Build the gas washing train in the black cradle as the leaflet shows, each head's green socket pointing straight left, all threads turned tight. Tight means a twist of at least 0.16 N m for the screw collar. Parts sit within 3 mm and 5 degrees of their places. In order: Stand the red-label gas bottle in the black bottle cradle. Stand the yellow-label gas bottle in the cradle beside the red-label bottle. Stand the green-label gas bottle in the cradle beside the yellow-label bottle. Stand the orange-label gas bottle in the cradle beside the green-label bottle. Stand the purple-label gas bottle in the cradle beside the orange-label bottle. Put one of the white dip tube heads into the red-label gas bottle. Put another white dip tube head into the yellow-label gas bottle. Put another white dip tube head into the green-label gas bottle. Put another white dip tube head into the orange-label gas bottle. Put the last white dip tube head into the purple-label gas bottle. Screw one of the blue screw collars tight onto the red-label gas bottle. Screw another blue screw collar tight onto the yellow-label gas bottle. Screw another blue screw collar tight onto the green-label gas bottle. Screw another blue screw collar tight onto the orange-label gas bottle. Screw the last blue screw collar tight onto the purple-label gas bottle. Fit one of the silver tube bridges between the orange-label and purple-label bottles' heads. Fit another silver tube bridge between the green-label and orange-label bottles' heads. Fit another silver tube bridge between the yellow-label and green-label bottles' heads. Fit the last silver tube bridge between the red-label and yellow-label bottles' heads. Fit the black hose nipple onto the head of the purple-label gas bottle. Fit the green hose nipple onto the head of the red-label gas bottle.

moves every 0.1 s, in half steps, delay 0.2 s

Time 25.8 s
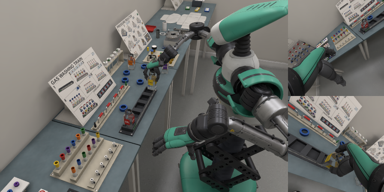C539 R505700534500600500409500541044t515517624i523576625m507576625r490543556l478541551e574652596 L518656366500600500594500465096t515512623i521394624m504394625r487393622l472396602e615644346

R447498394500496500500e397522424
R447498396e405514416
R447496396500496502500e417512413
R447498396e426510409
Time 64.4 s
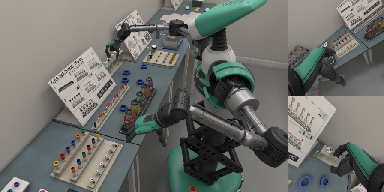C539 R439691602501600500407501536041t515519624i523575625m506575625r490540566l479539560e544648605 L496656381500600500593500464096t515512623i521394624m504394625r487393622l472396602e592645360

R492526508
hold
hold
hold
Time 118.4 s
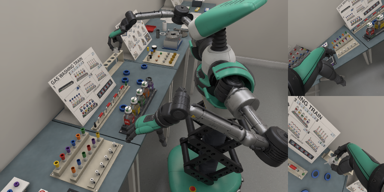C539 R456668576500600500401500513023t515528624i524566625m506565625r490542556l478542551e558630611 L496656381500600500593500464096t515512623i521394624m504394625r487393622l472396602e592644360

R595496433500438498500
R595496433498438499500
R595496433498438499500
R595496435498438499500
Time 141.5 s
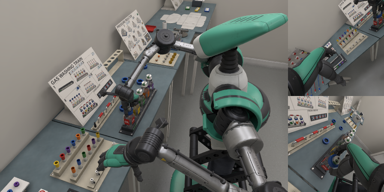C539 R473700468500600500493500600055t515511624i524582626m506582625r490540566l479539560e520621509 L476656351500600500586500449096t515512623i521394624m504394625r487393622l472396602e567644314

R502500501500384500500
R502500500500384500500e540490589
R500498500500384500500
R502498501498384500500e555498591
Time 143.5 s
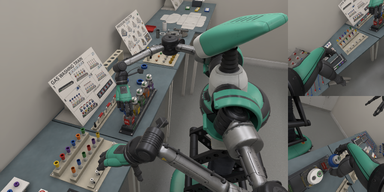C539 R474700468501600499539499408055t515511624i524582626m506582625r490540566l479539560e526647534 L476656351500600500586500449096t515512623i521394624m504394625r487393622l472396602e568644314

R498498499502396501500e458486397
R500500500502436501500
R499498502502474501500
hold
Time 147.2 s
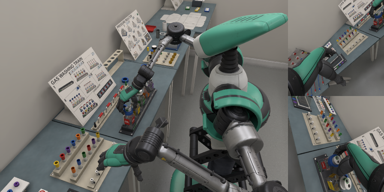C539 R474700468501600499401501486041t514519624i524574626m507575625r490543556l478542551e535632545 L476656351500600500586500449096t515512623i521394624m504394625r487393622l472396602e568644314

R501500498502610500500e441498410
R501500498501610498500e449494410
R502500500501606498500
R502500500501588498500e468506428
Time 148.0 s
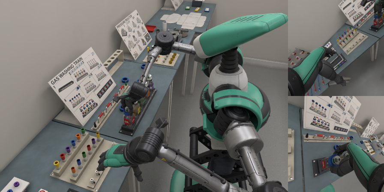C539 R473701468500600500463500593041t514519624i524574626m507575625r490543556l478542551e519633517 L476656351500600500586500449096t515512623i521394624m504394625r487393622l472396602e568644314

R502500500500558498500e493480456
R502500500500558498500e493482456
R502500500500558500500e495490462
R502500500500560500500t509531491e496496466
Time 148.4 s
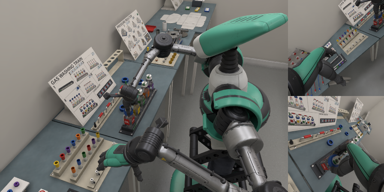C539 R473701468501600500503500600040t513519624i525574625m507575625r490543556l478542551e518630508 L476656351500600500586500449096t515512623i521394624m504394625r487393622l472396602e568644314

R502500500500556500500e497498470
R502500500500544500500t512531491i496484496
R502498500500482500500t516531491m498483494e501504512
R504498499t519531491m498482494 L502498500
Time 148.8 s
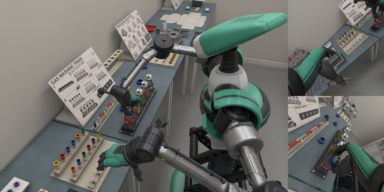C539 R473701468500600500539499592039t506520623i526572625m508576625r490543556l478542551e517630503 L476656351500600500586500449096t515512623i521394624m504394625r487393622l472396602e568644314

hold
hold
hold
Rt508517497i498492499m499492498
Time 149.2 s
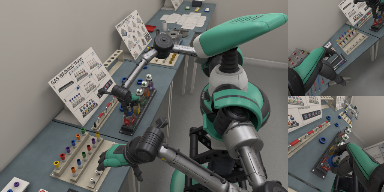C539 R473701468500600500528500596040t511519624i525573625m507575625r490543556l478542551e517630505 L476656351500600500586500449096t515512623i521394624m504394625r487393622l472396602e568644314

Rt500499500i500499500m500499500
Ri500501500m500501500
Rt500499500i500502500m500501500
Rt501499500i500502500m500502500
Rt501498500i500502500m500503500
Rt503491500i499508500m500508500r500498504l500499503
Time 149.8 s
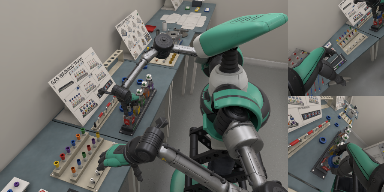C539 R473701468500600500528500596045t510516624i526576626m507577625r490543556l478542551e517630505 L476656351500600500586500449096t515512623i521394624m504394625r487393622l472396602e568644314

Rt503493500i498509500r500499504
Rt503496500i498506500m500503500r500498507l501498506
Ri499501500
R500486502500494500500t501498500i500502500m500502500r500500504l500500503
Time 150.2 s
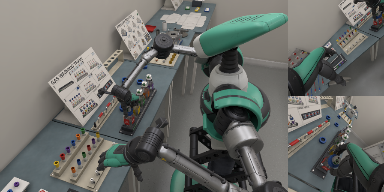C539 R473701468500600500529500596059t513510624i524584626m507585625r490542559l478541554e517630505 L476656351500600500586500449096t515512623i521394624m504394625r487393622l472396602e568644314

R499462504500484500500r500500502l500500502e509460504
R497440511500464500500r500500502l500500502e518434516
R494432524500444500500e528428536
R493444537500428500500e533440560
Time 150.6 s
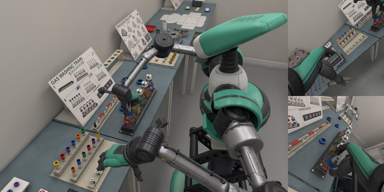C539 R473696469500600500522500598063t515508624i524586626m507586625r490541564l478540558e519623506 L476656351500600500586500449096t515512623i521394624m504394625r487393622l472396602e568644314

R488462544500422500500r500499501
R485482549500422500500
R486494551500422500500
R488504552500422500500
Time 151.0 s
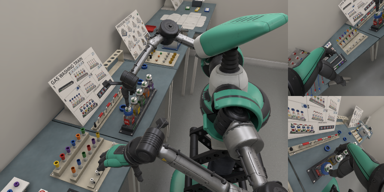C539 R471687476500600500472500596063t515508624i524586626m507586625r490540566l478539559e526614520 L476656351500600500586500449096t515512623i521394624m504394625r487393622l472396602e568644314

R488510552500422500500
R486514553498422500500
R486516553498422500500
R486516553500422502500
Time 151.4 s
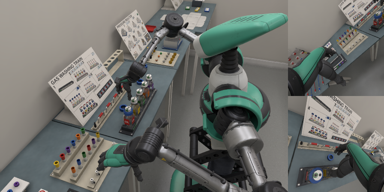C539 R468688486501600500427500568063t515508624i524586626m507586625r490540566l478539559e536615538 L476656351500600500586500449096t515512623i521394624m504394625r487393622l472396602e568644314

R489520554500422502500e565528571
R489526554500422500500
R490534552498422499500
R491552546498426500500
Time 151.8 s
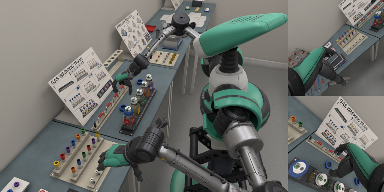C539 R466691496500600500402500520063t515508624i524586626m507586625r490540566l478539559e548621553 L476656351500600500586500449096t515512623i521394624m504394625r487393622l472396602e568644314

R493574539498430500500e521544526
R497594528500440500500e500542510
R498602515500456500500e485540499
R499596504500472500500e480538495
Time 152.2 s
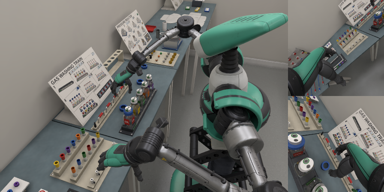C539 R464703504501600499405501470063t515508624i524586626m507586625r490540566l478539559e553630559 L476656351500600500586500449096t515512623i521394624m504394625r487393622l472396602e568644314

R500572500500484500500
R502544500500490502500
R502518500
R500504500
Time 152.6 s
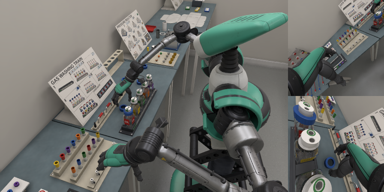C539 R464720505501600499412501453063t515508624i524586626m507586625r490540566l478539559e550636558 L476656351500600500586500449096t515512623i521394624m504394625r487393622l472396602e568644314

hold
hold
hold
R498512500t500504500i500496500m500495500
R495526503e496524499
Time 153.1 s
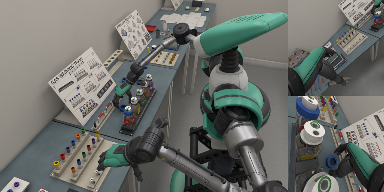C539 R464721505500600499412500452063t515508624i524586626m507586625r490540566l478539559e550637558 L476656351500600500586500449096t515512623i521394624m504394625r487393622l472396602e568644314

R495534503t500501500i500501500m499500500e496528499
R497528503t500506500i499499500m500498500r500500499e496522499
R500516498t500501500i500499500m500499500r500501500
Rt500505500i500496500m500496500
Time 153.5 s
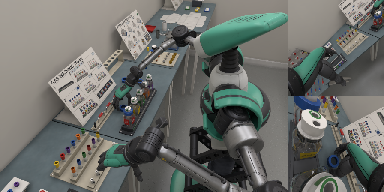C539 R463727506501600499413500452058t515511624i524584626m506584625r490540566l478539559e548641557 L476656351500600500586500449096t515512623i521394624m504394625r487393622l472396602e568644314

Rt500499500i500499500m500499500r500500501
Rt500502500i500498500m500497500
Rt500504500i500495500m500495500
Rm500495500
Rt500504500i500495500m500495500
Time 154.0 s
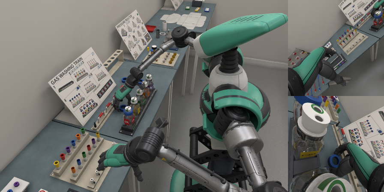C539 R464728506500600499412500452051t515514624i524581626m506580625r490540566l478539559e548641557 L476656351500600500586500449096t515512623i521394624m504394625r487393622l472396602e567644314

Rt500499500i500494500m500499500
Ri500494500
Rt500504499i500498499m500498499r500500499
Rt501514498i499496499m500494498r500500497l500500499
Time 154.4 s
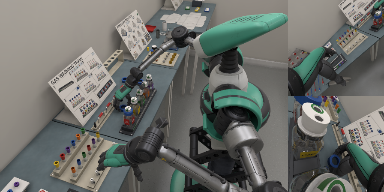C539 R463728506500600499412500452045t515515624i524574626m506576626r490540566l478539559e548641557 L476656351500600500586500449096t515512623i521394624m504394625r487393622l472396602e567644314

Rt502522496i499493498m500491497l501500497
Rt502521496i499491498m500490497r500500497
Rt502521496i499489498r500500497
Rt501520496m500490498r500500497l500500498
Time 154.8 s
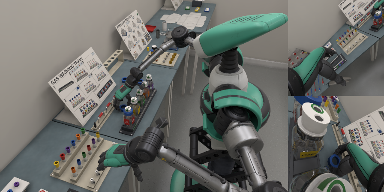C539 R463728506500600499412500452042t515518624i524575625m506575625r490540563l479539557e548641557 L476656351500600500586500449096t515512623i521394624m504394625r487393622l472396602e567644314

Rr500500497l500500498
Rr500500497l500501498
hold
Rr500501497l500501498
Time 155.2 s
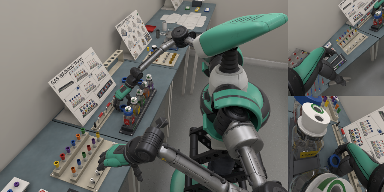C539 R463728506500600499412500452041t515518624i524574625m506575625r491540560l479540554e548641557 L476656351500600500586500449096t515512623i521394624m504394625r487393622l472396602e567644314

R500484500500496500500
R500458500500490500500
R500426500500480500500r499501499l500501498
R502404501500472500500
R502390500500462500500
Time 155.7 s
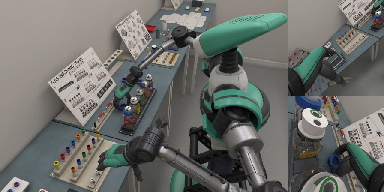C539 R463723506500600499415500448041t515518624i524574625m506575625r491541557l479541552e550640558 L476656351500600500586500449096t515512623i521394624m504394625r487393622l472396602e567644314

R505388495500450498500r500501499e504482501
R510402489500438498500e495488495
R516424482498428499500e478496487
R521452478498420499500e469506481
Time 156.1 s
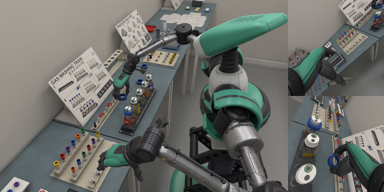C539 R464701505500600500433500426041t515518624i524574625m506575625r490542556l478542551e552636559 L476656351500600500586500449096t515512623i521394624m504394625r487393622l472396602e568644314

R522466474498418500500e461506475
R522476474500418500500e451508467
R524482473500418500500e447504462
R524488473500416498500e450500457
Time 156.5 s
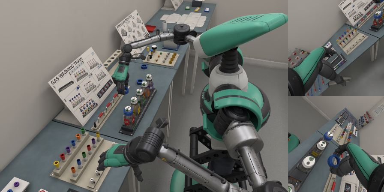C539 R468692501500600499481499402041t515518624i524574625m506575625r490542556l478542551e545637555 L476656351500600500586500449096t515512623i521394624m504394625r487393622l472396602e568644314

R524488471500418500500
R524490471502418500500
R526494473502418500500
R524492473500418500500e457496449
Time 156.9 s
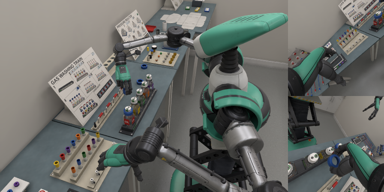C539 R473689496500600499537499407041t515518624i524574625m506575625r490542556l478542551e536638546 L476656351500600500586500449096t515512623i521394624m504394625r487393622l472396602e568644314

R524494473500420498500e460490448
R524492471500420500500
R526494473502420500500
R521504478502434500500
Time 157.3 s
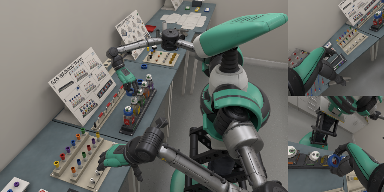C539 R478688491501600499581499442041t515518624i524574625m506575625r490542556l478542551e528637536 L476656351500600500586500449096t515512623i521394624m504394625r487393622l472396602e568644314

R513524486500456500500
R505528495500478500500
R502518500
hold
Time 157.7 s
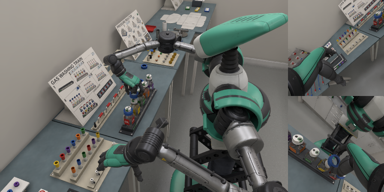C539 R481690487501600500598499479041t515518624i524574625m506575625r490542556l478542551e525638531 L476656351500600500586500449096t515512623i521394624m504394625r487393622l472396602e568644314

R500500500500500500500
hold
hold
hold
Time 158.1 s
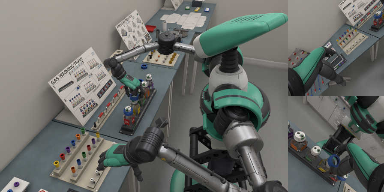C539 R481691487501600500598499481041t515518624i524574625m506575625r490542556l478542551e525638531 L476656351500600500586500449096t515512623i521394624m504394625r487393622l472396602e568644314

R498502500
R499506502498500500500t503520496m500490497r500501500
R497510503
R499510502
R500512500e500498498
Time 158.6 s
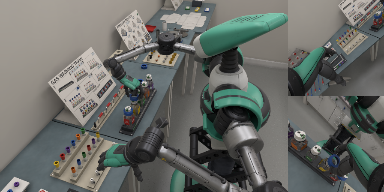C539 R481692487501600499598499481041t516518624i524574625m506574625r490543556l478542551e525639531 L476656351500600500586500449096t515512623i521394624m504394625r487393622l472396602e568644314

R500512500
R500510500
R500512500t500521496
R500512500
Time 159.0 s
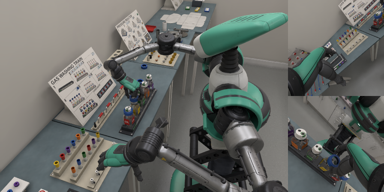C539 R481695487501600499598499481041t516518624i524574625m506574625r490543556l478542551e524639531 L476656351500600500586500449096t515512623i521394624m504394625r487393622l472396602e568644314

R500512500
R500512500
R500512500
R500512500
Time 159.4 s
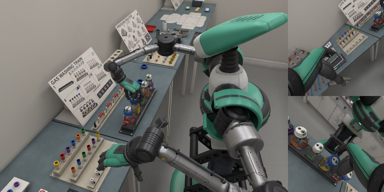C539 R481697487501600499598499481041t515518624i524574625m506574625r490543556l478542551e524641531 L476656351500600500586500449096t515512623i521394624m504394625r487393622l472396602e568644314

R500510500
R502510501
R502508501
R500500500
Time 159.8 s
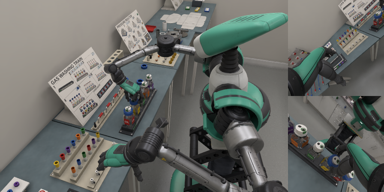C539 R481699487501600499598499481041t515518624i524574625m506574625r490543556l478542551e524642530 L476656351500600500586500449096t515512623i521394624m504394625r487393622l472396602e568644314

hold
hold
hold
hold
